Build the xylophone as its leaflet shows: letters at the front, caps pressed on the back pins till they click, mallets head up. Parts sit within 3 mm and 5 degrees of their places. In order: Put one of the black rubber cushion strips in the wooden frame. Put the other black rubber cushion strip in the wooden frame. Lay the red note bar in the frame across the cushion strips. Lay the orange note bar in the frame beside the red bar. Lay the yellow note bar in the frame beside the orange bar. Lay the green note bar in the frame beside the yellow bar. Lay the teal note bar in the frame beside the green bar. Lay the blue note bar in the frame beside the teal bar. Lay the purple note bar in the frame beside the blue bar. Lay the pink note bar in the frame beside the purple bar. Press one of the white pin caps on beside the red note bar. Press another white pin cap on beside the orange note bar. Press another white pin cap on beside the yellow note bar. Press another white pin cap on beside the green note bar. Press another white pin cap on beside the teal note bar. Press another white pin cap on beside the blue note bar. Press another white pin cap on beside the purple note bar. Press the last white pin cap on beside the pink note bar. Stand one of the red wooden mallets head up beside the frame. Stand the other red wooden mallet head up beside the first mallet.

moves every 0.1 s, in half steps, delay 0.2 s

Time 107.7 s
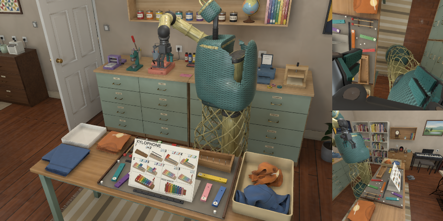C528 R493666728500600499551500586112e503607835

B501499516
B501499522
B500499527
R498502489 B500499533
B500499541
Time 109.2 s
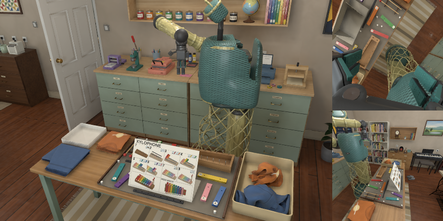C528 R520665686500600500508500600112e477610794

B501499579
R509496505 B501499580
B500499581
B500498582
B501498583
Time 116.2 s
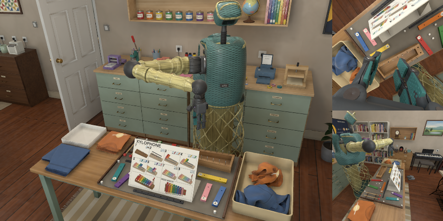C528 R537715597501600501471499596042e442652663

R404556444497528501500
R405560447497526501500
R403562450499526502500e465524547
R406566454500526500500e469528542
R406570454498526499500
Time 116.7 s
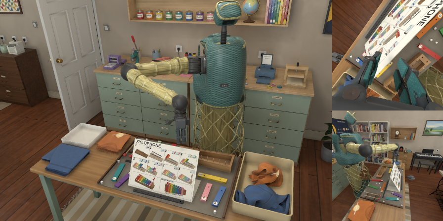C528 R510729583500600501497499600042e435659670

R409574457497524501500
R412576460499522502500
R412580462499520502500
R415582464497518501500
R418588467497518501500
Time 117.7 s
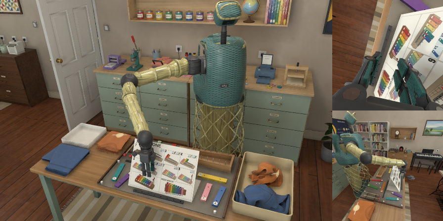C528 R462774567500600501534499594042e433677671

R469582486
R483564489
R493548491
R498538493
R500524496
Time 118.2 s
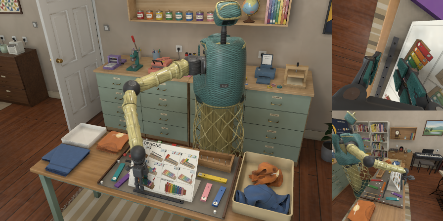C528 R452795564500600500534500594042e436687667

R500508496500500500500
R500502496
hold
hold
hold
R500504494
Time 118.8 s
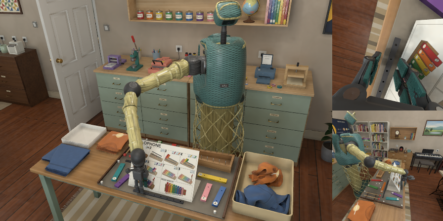C528 R452799564500600500534500594042e438689666

R501506492
hold
hold
hold
R498500510500500500479
R496500522
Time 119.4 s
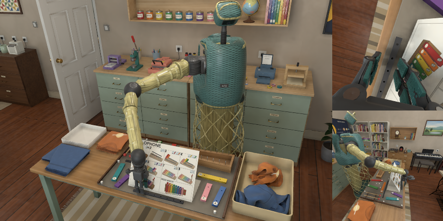C528 R452799564500600500534500594042e438689665

R497522514
R498546499502500501500
R502552494e489510517
R500538496
R499518497
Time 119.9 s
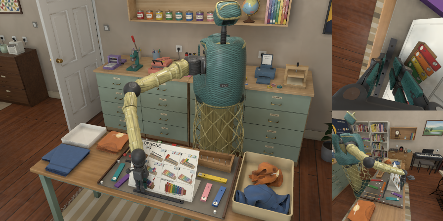C528 R452803567500600500534500594021e437691666

hold
hold
R500504496500500500479
hold
R499504497
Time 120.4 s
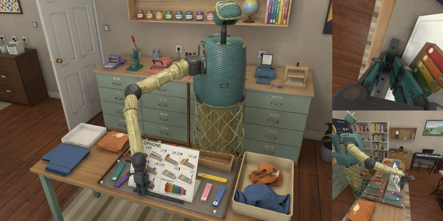C528 R451808567500600500534500594021e438693666

hold
hold
hold
R500488496
R501470498
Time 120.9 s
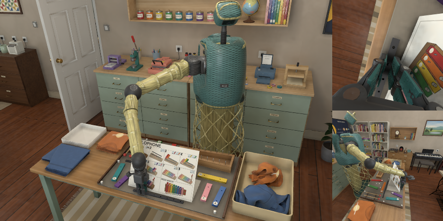C528 R451808567500600500534500594015e438693666

R504448500
R512430502
R524410509
R538398519
R545394523
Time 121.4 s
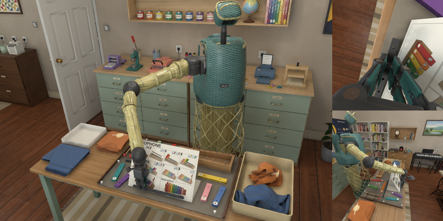C528 R453797567500600500534500594015e435687669

R550394527502502501500e461450564
R551396528e462460567
R553398531503502499500e468458561
R557402535
R562406541503502499500
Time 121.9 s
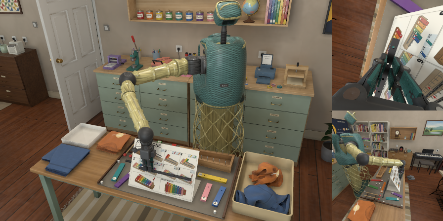C528 R465767574499600499535501594015e429675678

R567408545
R572422553503502499500
R578440564503504499500
R584462572
R584492577503502499500e479500545
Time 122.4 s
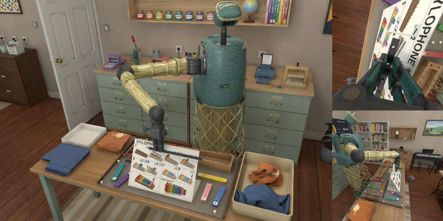C528 R482741587499600499537501593015e425666686

R583520579503502499500e481510538
R578550577503502499500
R572568575503502499500
R566578568501502498500
R561586564501502498500
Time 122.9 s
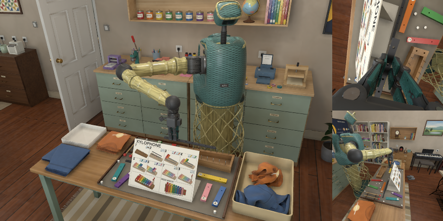C528 R504741608499600500539501592015e424666689

R558590561501502498500e495528507
R553594557501502498500e497532503
R547596552e501532498
R541590545e501532496
R532572534500502500500e500526500
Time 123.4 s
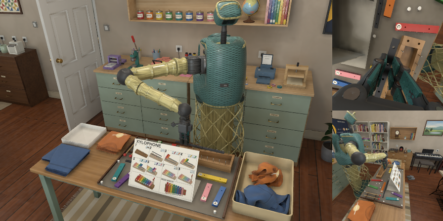C528 R521764627499600500541500591015e425673685

R522556521
R515544512
R508536507
R504520501
R501508498
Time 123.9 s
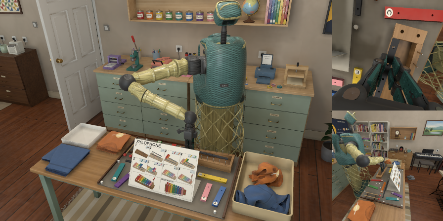C528 R529782636499600501542500591015e429681678

R501504498
hold
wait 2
R501506498
R503510497
R503512497501500498500
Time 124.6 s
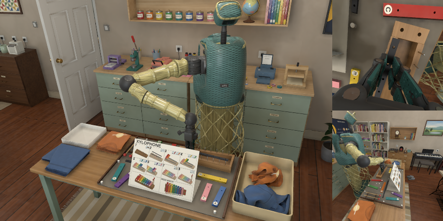C528 R529784636499600500542500591015e429682678

R503514497
R501514496
R501514498
R501514498
R501514498
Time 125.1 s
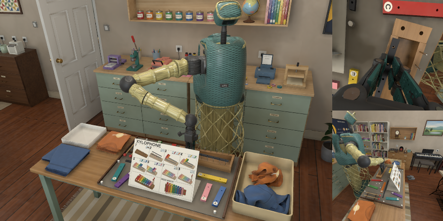C528 R530787636500600501542499591015e430683677

R499514497
R499514497
R501514498
R501514496
R501514496
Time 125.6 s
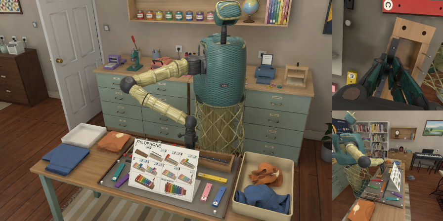C528 R529790636500600501542499591015e430684676

R501514498
R501516498
R501516498
R501514498502500501510e489504517
R501510498500500500509
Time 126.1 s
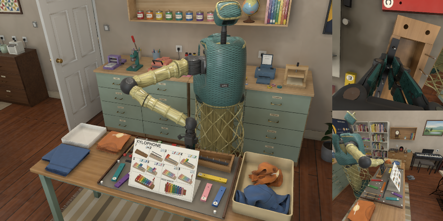C528 R530793636500600501542499591015e431685675

hold
hold
hold
hold
R501484498
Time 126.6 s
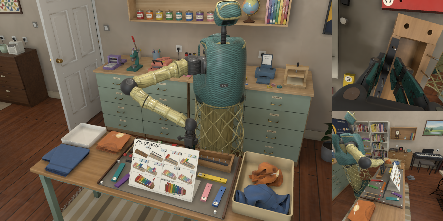C528 R530794636500600501542500591024e431687675

R501466498
R499454497
R494450498502500501518
R467440498
R439436498e450470597
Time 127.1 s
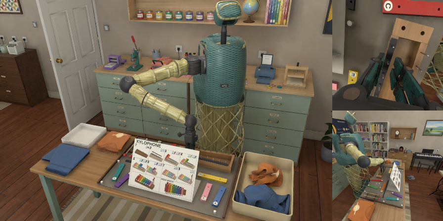C528 R529786636500600500542500591024e430683677

R410440500e442476625
R391454499502498501500e442484641
R379472497
R375492496501498503500
R373510497499498502500
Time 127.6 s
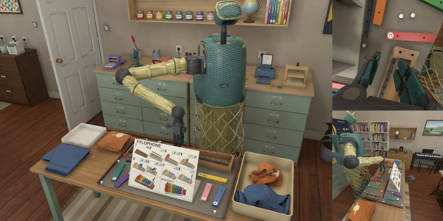C528 R507770636500600501541499591042e419677699

R375526497500496500500
R378542494
R381552493501498503500
R386558495
R390564497499498502500
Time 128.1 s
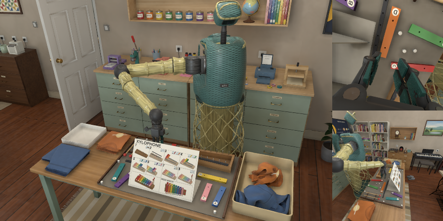C528 R473775636501600501539499592042e413678724

R395568494
R405568496
R429560496
R452550497
R472540496499498502500
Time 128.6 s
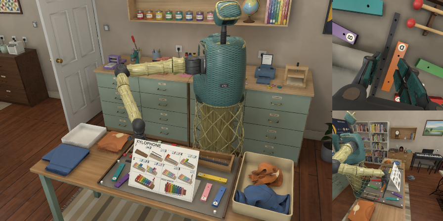C528 R445792635500600501538499592042e413680731

R484532498
R496518499
hold
hold
hold
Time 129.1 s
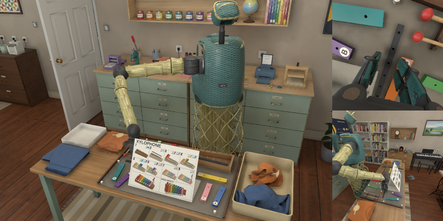C528 R438801635500600501537499593042e413681729

hold
hold
R507500498
R510498497
hold
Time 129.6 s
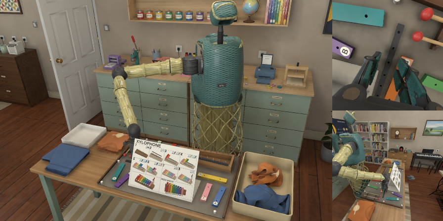C528 R439800635500600500537500593042e413680729

hold
R503502499
hold
R499504497500500500479
R498516499502500501500
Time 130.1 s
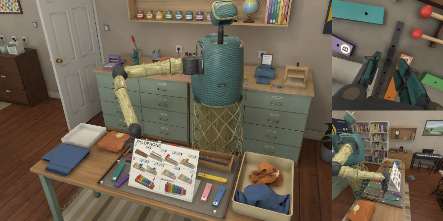C528 R440800635499600500537500593042e413680728

R499534502
R500542500
R498538499
R498526499
hold
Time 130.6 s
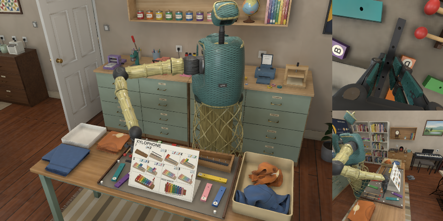C528 R440806636499600501537499593021e413681725

hold
R499502497500500500479
hold
hold
hold
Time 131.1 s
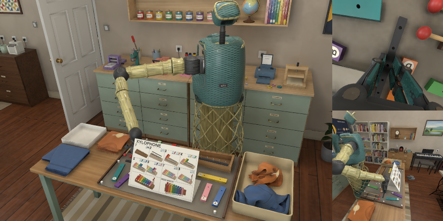C528 R440808636499600501537499593016e413681724

hold
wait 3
R498504499
R496506500
hold
hold
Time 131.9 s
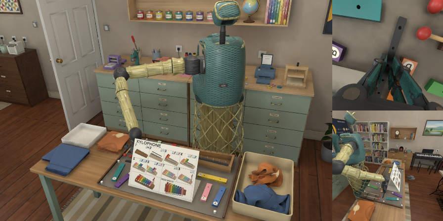C528 R439808636499600501537499593014e413681724

R499506497
hold
hold
R499492497
R501476496
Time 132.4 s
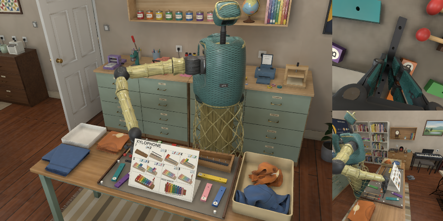C528 R439808636499600501537499593014e413681724

R507452498
R519434501
R549426506
R582428510
R603434511
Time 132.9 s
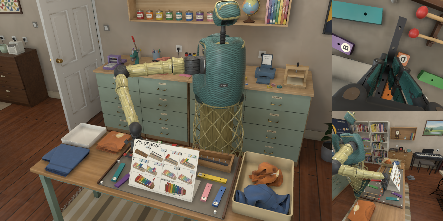C528 R442796637499600500537500593014e413680730

R613440513503498499500
R618446515
R623452515503498499500
R624458513501496498500
R622464510
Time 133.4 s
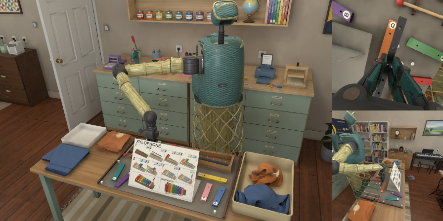C528 R469778641499600501536500593014e413678731

R624476513
R623490515503498499500
R622502516501496498500
R620510518
R615516518501498498500
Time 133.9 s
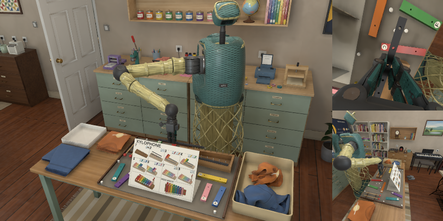C528 R503771645499600501534500594014e416674712

R611522518
R607530517501498496500
R605536516
R585538513
R557538509
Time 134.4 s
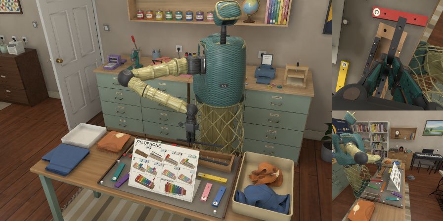C528 R534776650499600501532499595014e428673680

R530538505
R513536501e486580525
R506524500e478574536
hold
R501504498
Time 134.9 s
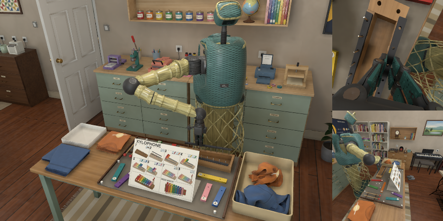C528 R546785652499600502532498595014e437682666

hold
hold
R503504497500498500500
R508504497
hold
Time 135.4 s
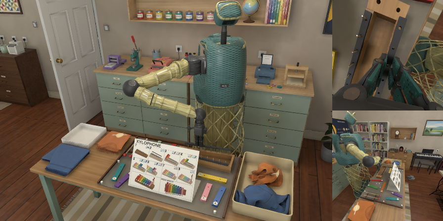C528 R546785652500600501532499595014e436686668

hold
hold
R501504498
hold
R501504498498500499500
